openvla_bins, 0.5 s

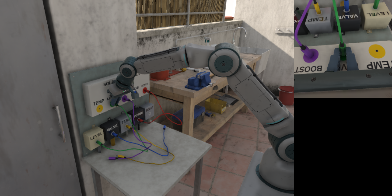R -152 20 962, -38 64 67, -67 31 -68, 12. Base. Camera 637, -3 -92 -38

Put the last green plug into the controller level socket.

127 128 129 128 127 128 78 128 128 128
